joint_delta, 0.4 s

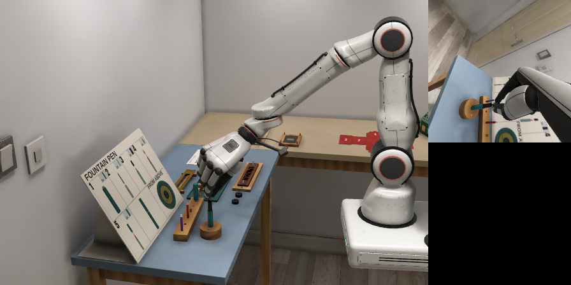R joints 8 -2 132 -92 -33 51, 588 38 148, 42 -14 -89, 54 83 12, 0, tips 21 55 177, 23 78 178, 9 63 93, -15 60 83, -31 58 75. Torso joints 466. Base. Camera 358 1523 863, 13 -93 -35, -99 -13 -3

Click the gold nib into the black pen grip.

R500496502497500503501t501505499i501497499m500500501r500500500l501500501 B500500500
